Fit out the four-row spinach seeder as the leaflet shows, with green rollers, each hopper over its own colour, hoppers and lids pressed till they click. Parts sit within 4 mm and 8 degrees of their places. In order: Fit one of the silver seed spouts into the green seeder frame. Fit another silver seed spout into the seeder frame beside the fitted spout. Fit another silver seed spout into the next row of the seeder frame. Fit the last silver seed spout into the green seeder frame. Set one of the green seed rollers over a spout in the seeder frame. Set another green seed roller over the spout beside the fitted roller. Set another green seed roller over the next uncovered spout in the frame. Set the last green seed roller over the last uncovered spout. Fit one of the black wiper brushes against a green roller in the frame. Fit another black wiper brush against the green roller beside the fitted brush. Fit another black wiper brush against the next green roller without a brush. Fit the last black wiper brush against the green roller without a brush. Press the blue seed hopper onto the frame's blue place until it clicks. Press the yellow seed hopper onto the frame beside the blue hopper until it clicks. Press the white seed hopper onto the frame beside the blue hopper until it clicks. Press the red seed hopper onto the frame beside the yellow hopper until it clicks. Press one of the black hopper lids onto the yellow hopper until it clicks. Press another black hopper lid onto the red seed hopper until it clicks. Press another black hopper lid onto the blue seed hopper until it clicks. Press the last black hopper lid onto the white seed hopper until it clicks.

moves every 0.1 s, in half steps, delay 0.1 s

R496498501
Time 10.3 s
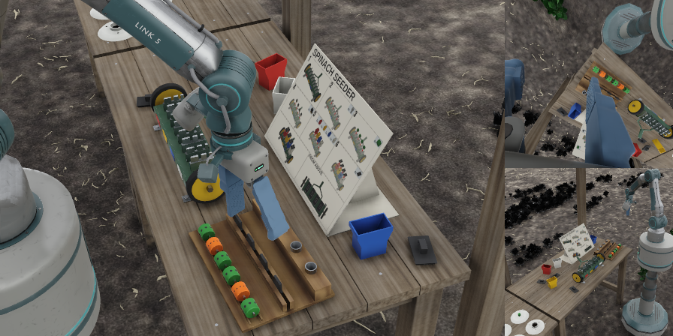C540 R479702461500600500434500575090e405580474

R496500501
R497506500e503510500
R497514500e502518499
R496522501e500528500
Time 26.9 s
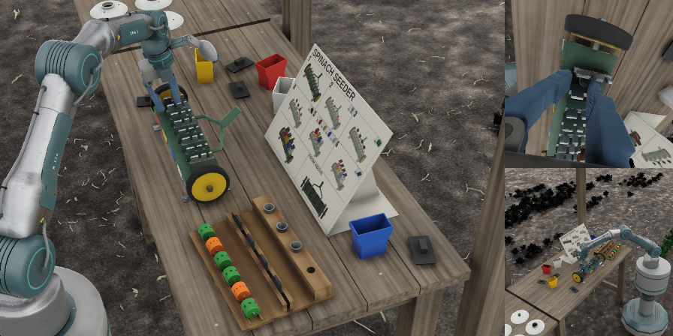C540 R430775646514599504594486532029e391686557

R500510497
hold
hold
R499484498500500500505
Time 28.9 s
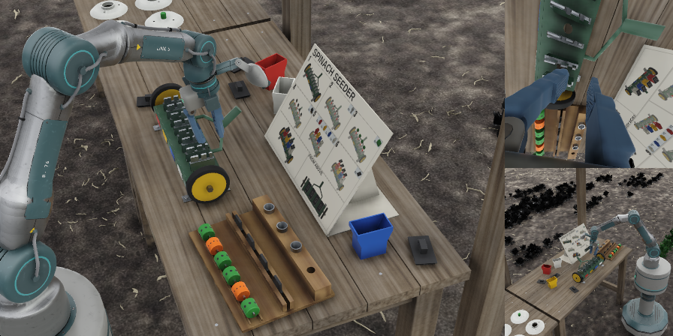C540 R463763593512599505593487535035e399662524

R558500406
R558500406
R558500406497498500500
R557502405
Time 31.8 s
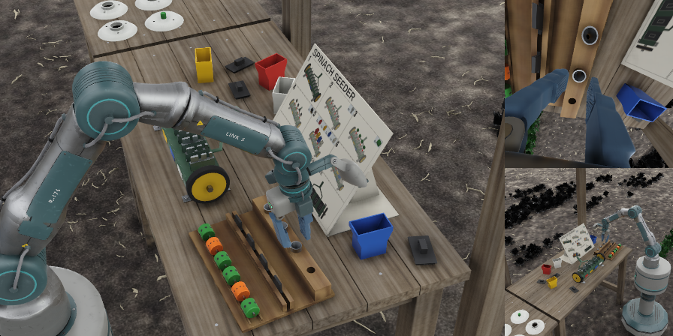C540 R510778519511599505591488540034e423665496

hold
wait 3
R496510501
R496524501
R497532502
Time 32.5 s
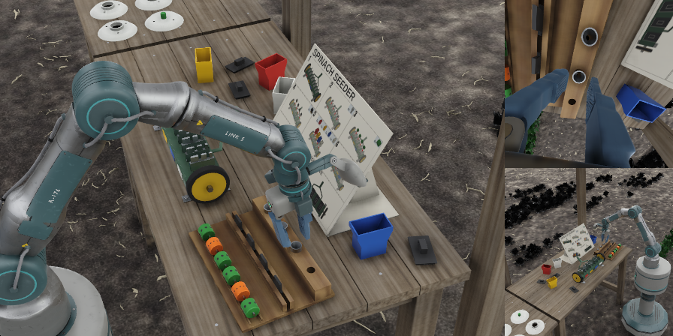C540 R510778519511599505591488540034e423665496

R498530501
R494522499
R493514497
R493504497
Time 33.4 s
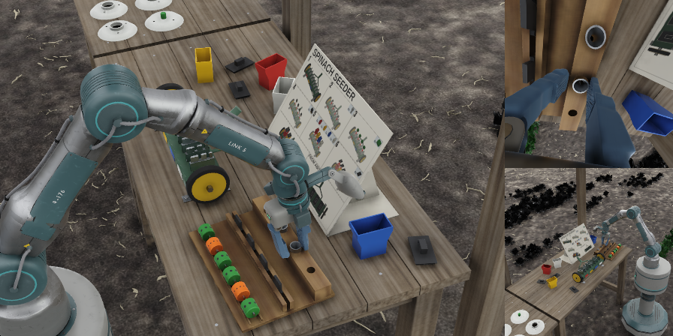C540 R509786519511599505591488540034e426668496

hold
hold
hold
R497496500500500500495
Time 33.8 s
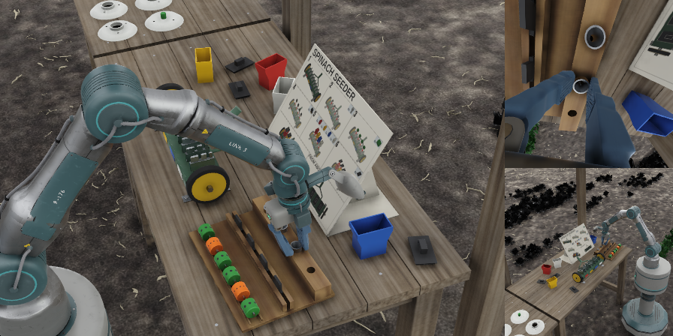C540 R509786519511599505591488540025e426668497

hold
hold
R497484500
R497468500
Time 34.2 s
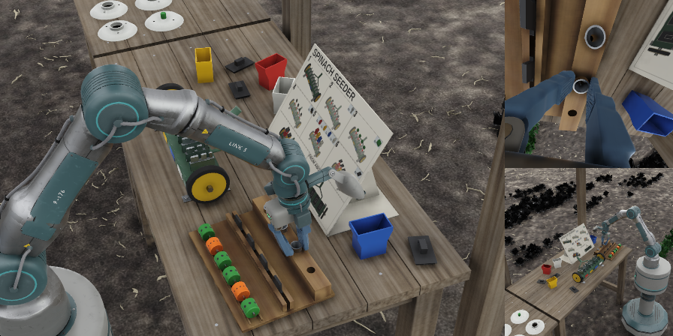C540 R509786519511599505591488540025e426668497

R496442501
R492424506
R474426533500500497500
R455440564501502494500
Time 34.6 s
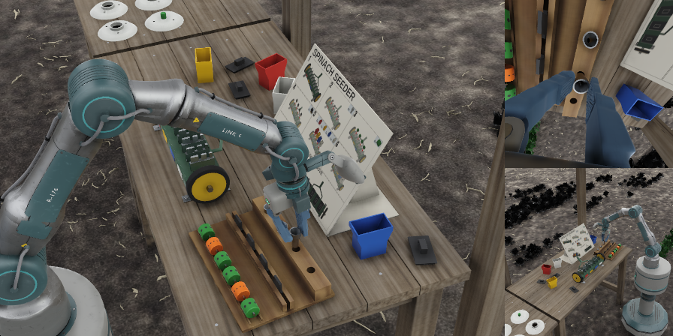C540 R508774520511599505591488540025e422664495

R442452584503502493500
R439458586503502493500
R437466587505502494500
R436472590505502494500
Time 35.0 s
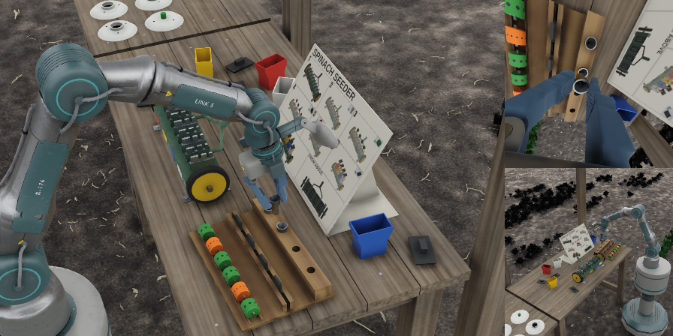C540 R497764538517598506591482538025e410658499

R433480592504502495500
R434484594504502495500
R433486592504500495500
R435484591504500495500
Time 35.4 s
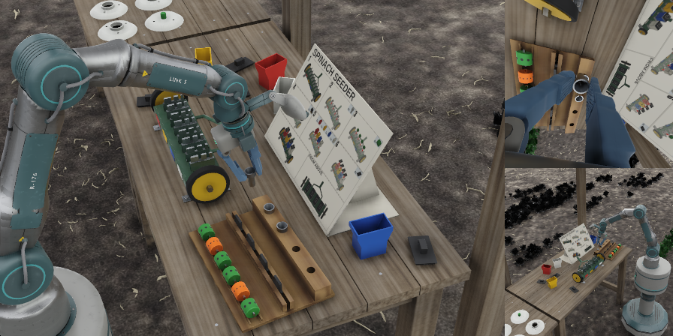C540 R483760558522597508590477536025e400655503

R435484591504502492500
R435486591504502492500
R435486591504502495500
R435486591504502495500
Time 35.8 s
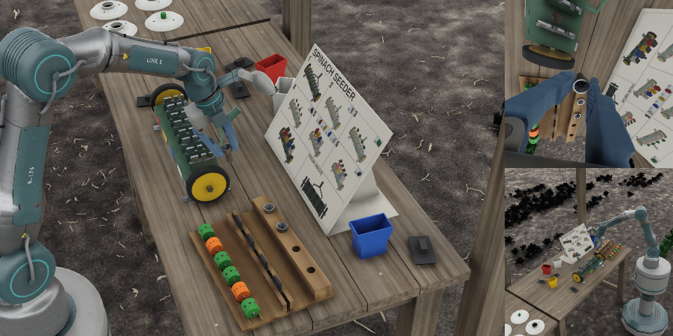C540 R470758578528596510589471534025e394654509

R435484591504502495500
R435486591504502495500
R436486590504502495500
R436486590504500492500
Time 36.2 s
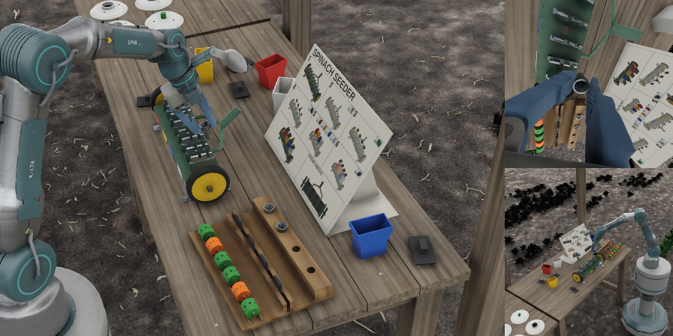C540 R456755598532594511589466532025e389656516

R435488588504500492500
R435494588504502495500
R442510584504502495500
R449524573504502495500
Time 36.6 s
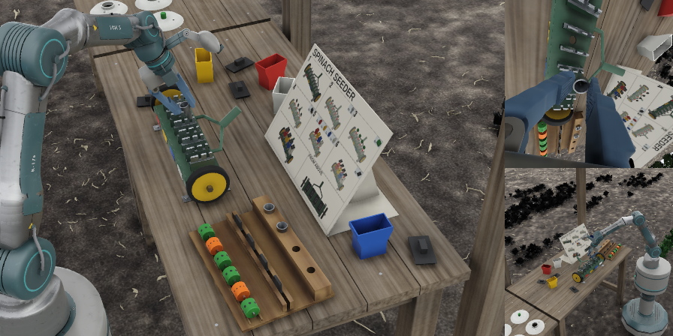C540 R443754617537592512587461530025e385659526

R463528551504500495500
R477520529502500496500
R490508510
hold
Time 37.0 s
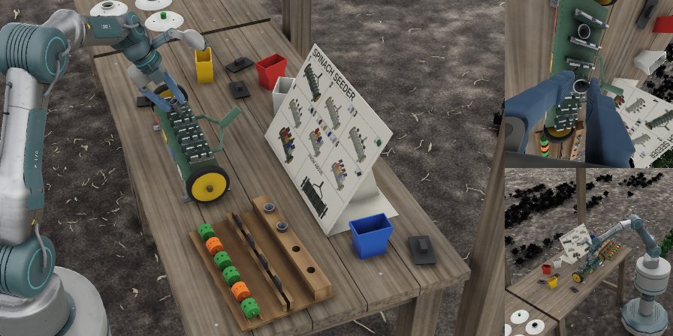C540 R436759628540591513586458529025e383664535

hold
R500498497
hold
R502498496
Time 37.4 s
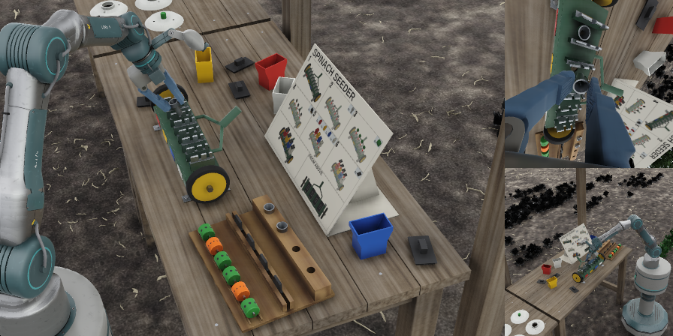C540 R436759628540591513586458529025e383664536

R503498493
hold
hold
hold
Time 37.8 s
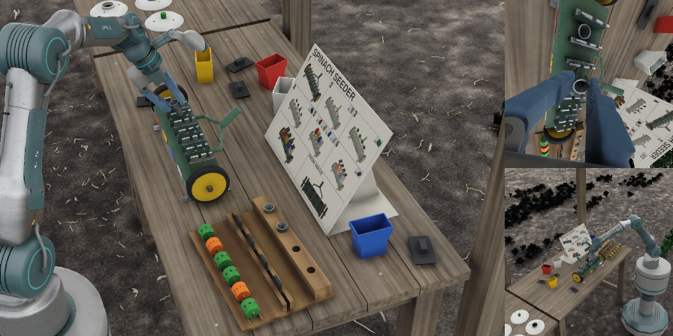C540 R436760628540591513586458529025e383664536

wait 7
R500508497
R502520496
R502530496
R500534497
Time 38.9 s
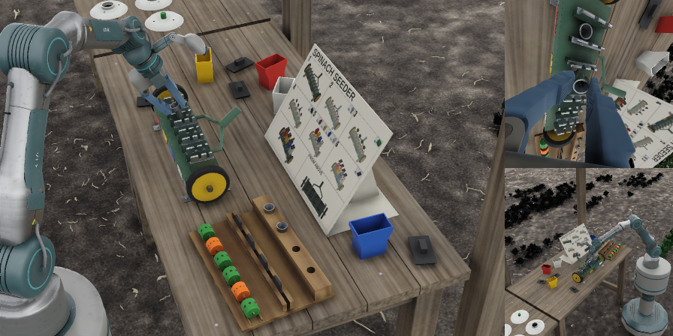C540 R437763627540591513586458529025e383665536

R500534497
R500530497
R498522497501500502500
R497514495
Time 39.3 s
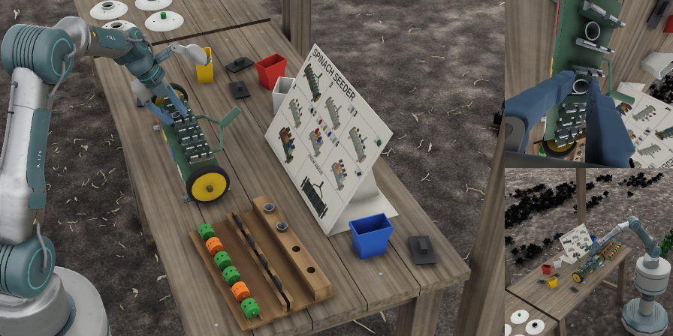C540 R437770628540591513586458529025e384667539

R499506496
R500504497
hold
hold
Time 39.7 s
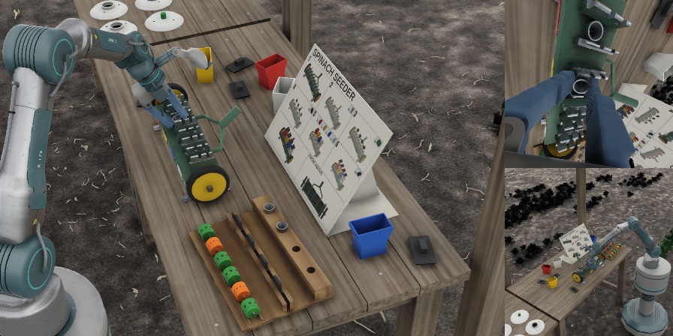C540 R437772628540591513586458529025e385668540

R498498497
hold
R498498497500500500510
R498498497500500500505
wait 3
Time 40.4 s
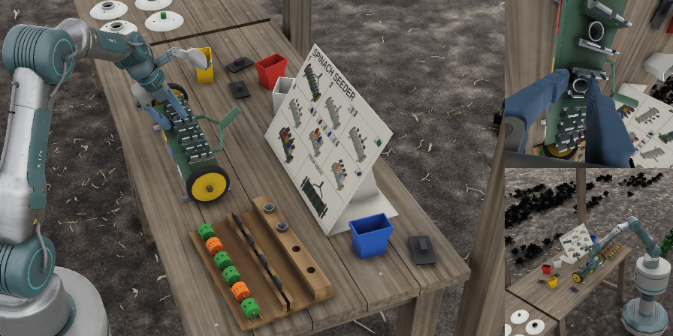C540 R437772627540591513586458529034e384668540

hold
R500496497500500503500
R500492497494500516500
R499486496489500530500
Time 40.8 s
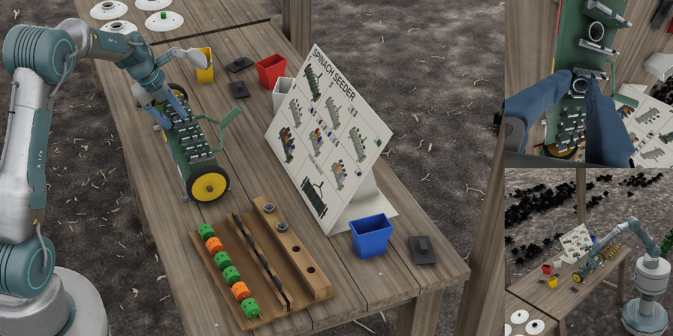C540 R437772627539591513586459529030e385668540

R498480497488500535500
R494480495488500535500
R488486494494500522500
R485498493
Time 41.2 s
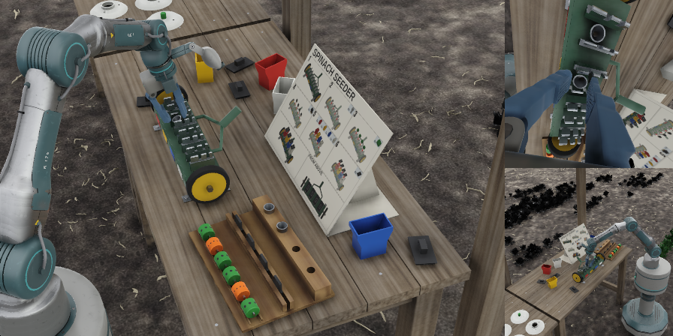C540 R436769627517598505593482531030e391671542

R492504496500500500500
R504510499
R513512501
R512512499
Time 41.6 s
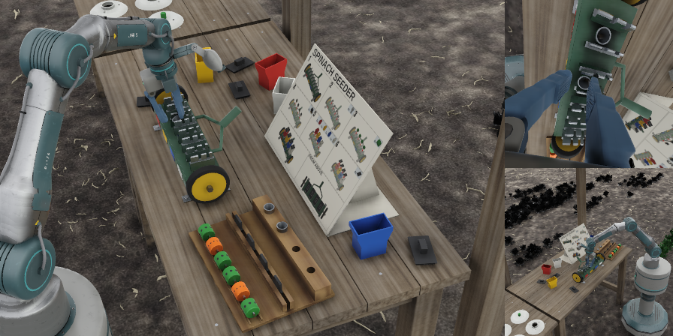C540 R435770627514599504594486531030e391672543

R506518498
R503520498
R502520499
R500518497
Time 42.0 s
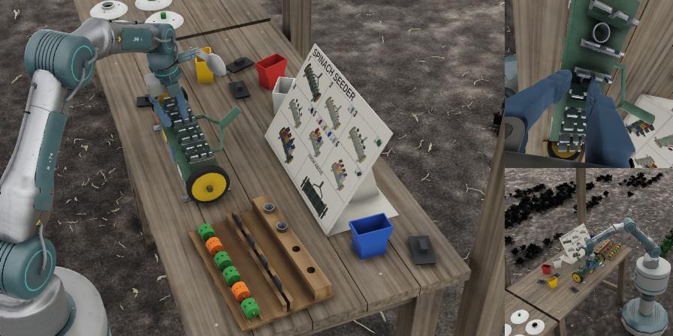C540 R436774627513599504594486531030e393673544

R499510496
hold
hold
R499484498500500500504
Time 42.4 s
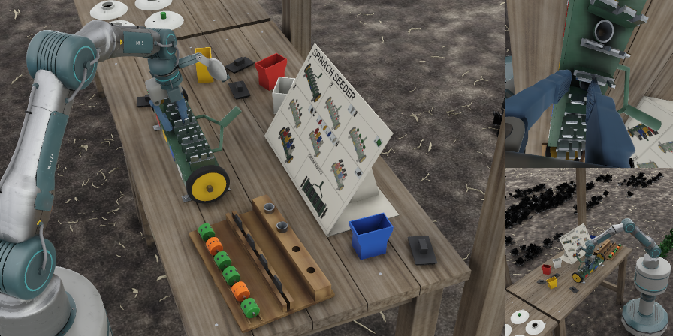C540 R437777627514599504594486531030e393674545

R499468498
R500448497
R504438492
R521444470
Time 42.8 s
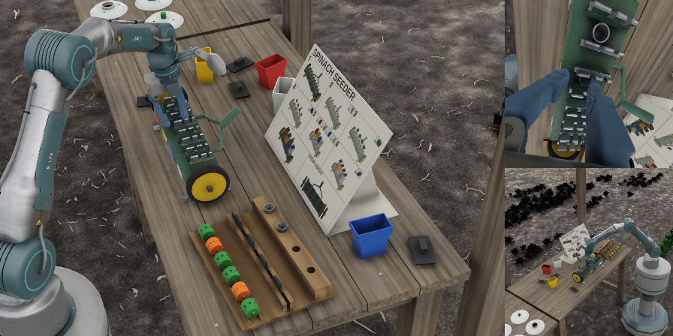C540 R436772627514599504594486531034e392673543

R540458442501498502500
R554474422
R563484413500498500500
R564496410
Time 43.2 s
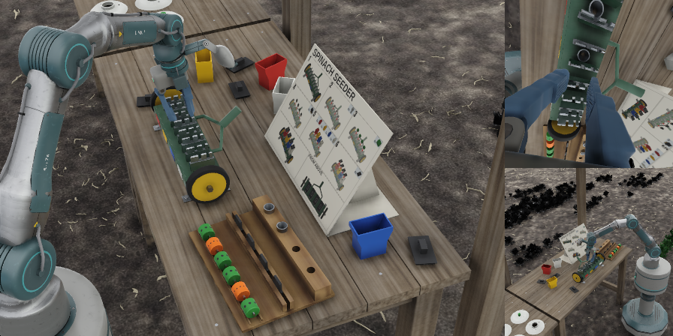C540 R444763617513599505594486532034e394667535

R564500410498498501500
R565502409498496501500
R565500409
R565502409499498498500
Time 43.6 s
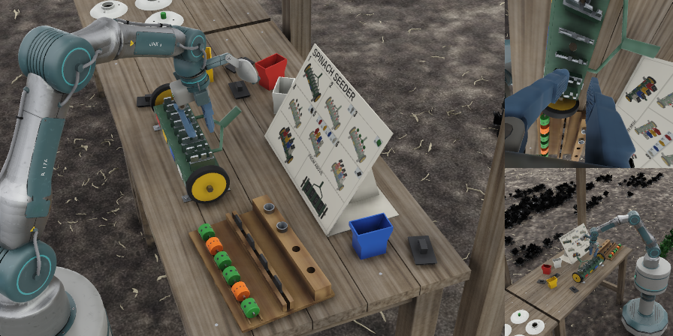C540 R457763598512599505593487534034e398662525

R564502410499498498500
R564502410
R564500410500498500500
R564502410
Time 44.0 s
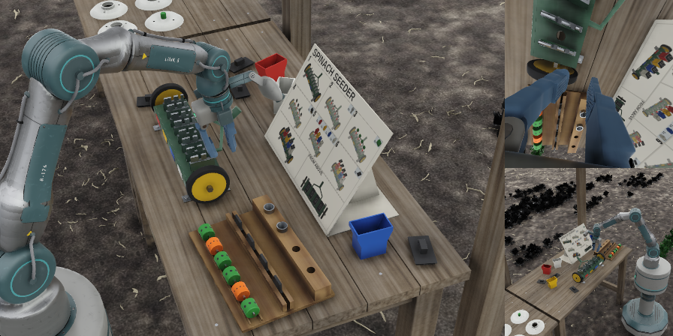C540 R471764579512599505593487536034e402660516

R564502410499498498500
R562506411499498498500
R562512411
R561522414500498500500
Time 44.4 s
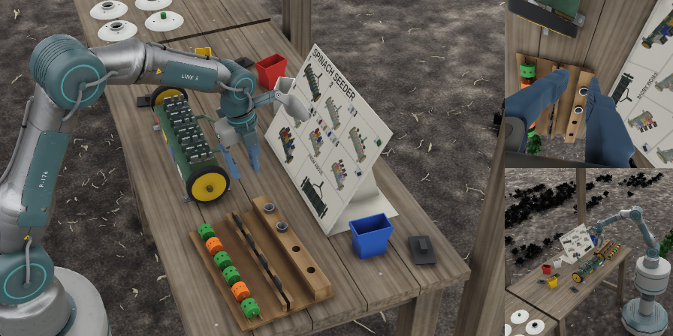C540 R485765560512599505592487537034e407659509

R559532418497496500500
R552540426
R545542436499498498500
R531534451
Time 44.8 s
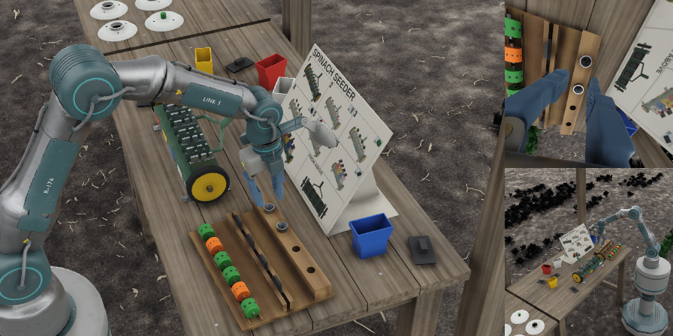C540 R498772542511599505591488539034e415662504

R519522469
R507510485
hold
hold
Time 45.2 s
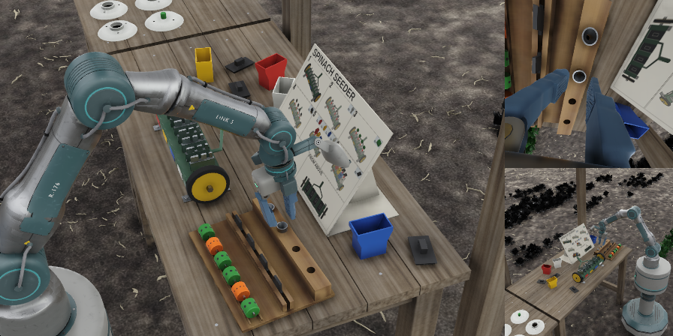C540 R503778535511599505591488540034e420664502

hold
hold
hold
R495498503
hold
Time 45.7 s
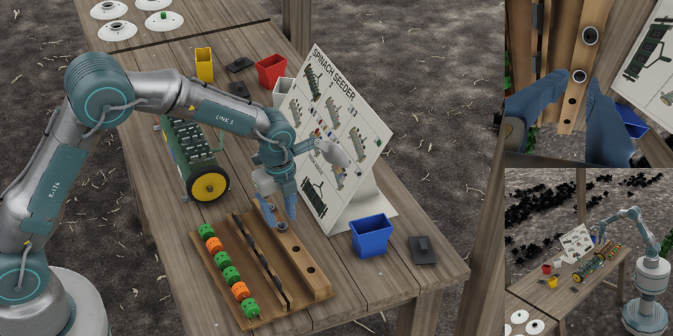C540 R503778535511599505591488540034e420664502

R497496502
hold
hold
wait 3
R496510501
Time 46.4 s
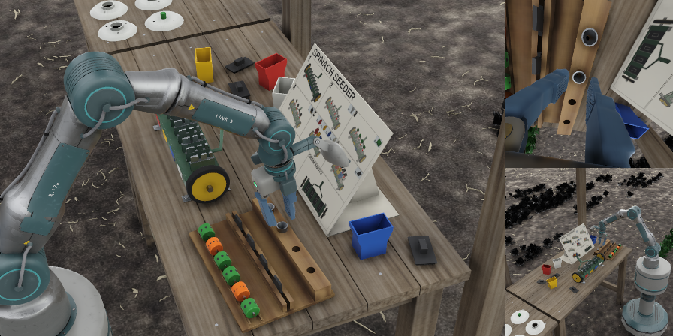C540 R503778535511599505591488540034e420664502

R497522502
R497530502
R497530500
R494524499
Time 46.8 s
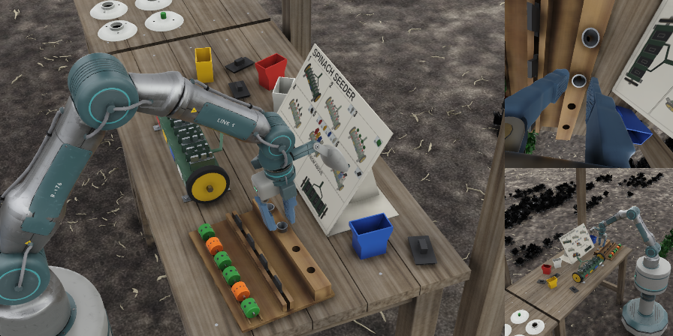C540 R502782536511599505591488540034e421666503

R493514497
R494506499
hold
hold
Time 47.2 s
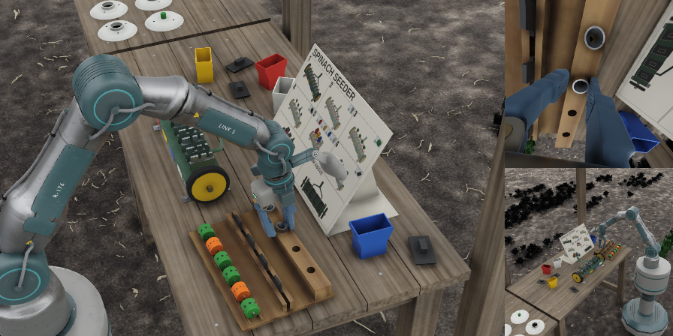C540 R502786535511599505591488540034e423667504

R497496500
R497496500500500500487
hold
hold
hold
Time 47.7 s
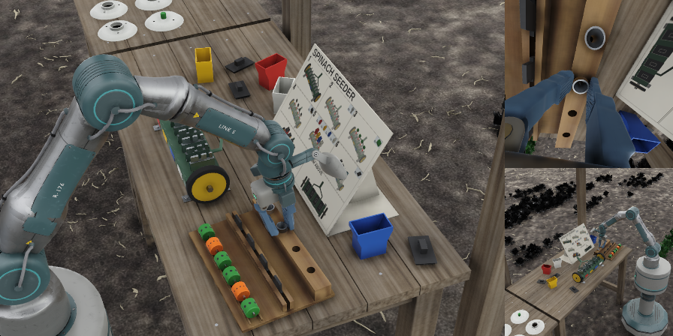C540 R502786535511599505591488540025e423667504

hold
R497498500500500500495
hold
hold
R497484500
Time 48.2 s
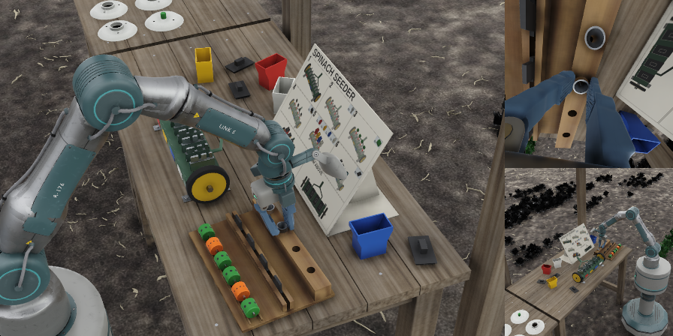C540 R502786535511599505591488540025e423667504

R497468500
R498442501
R493424505
R472424530502500496500
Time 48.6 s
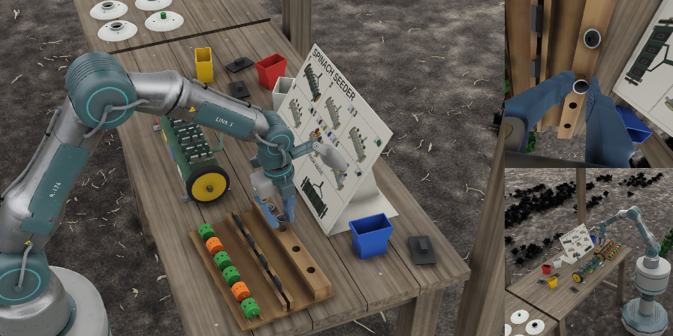C540 R502778536511599505591488540025e420665502

R450438558503502493500
R436450578503502490500
R431456582504504492500
R429462583506504491500
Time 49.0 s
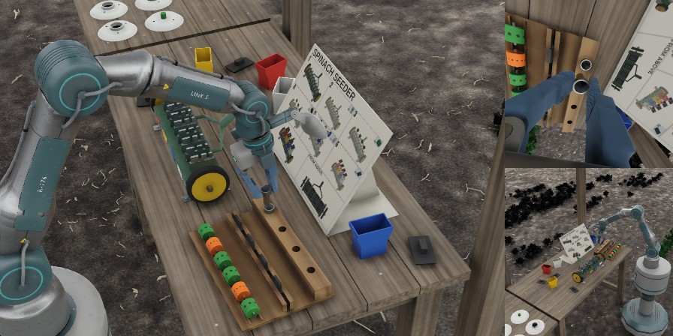C540 R492766548517598506591482538025e409658503

R429468583506502491500
R427474584504502492500
R429476586504502492500
R427478587504502492500
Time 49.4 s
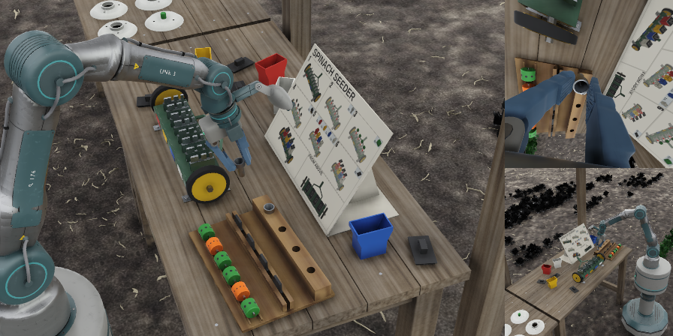C540 R477760566524597509590475535025e397655506

R426478585504502492500
R427480584504502492500
R429480583506502491500
R427484584506502491500
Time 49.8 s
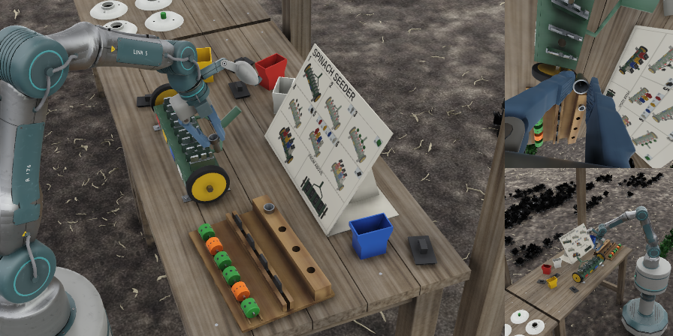C540 R462755585531595511589467533025e390654510

R429488583504504492500
R433506578504504492500
R441522569504502492500
R456524549504500495500
